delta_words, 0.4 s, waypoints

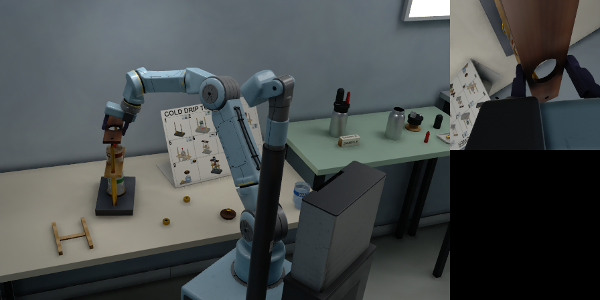R -298 877 1670, -31 95 -3, -94 -31 -10, 57. Base. Camera 1159, 3 49 87, 100 -6 0

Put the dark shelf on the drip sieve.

R down 10 tipaway 0 close 10 B500500500
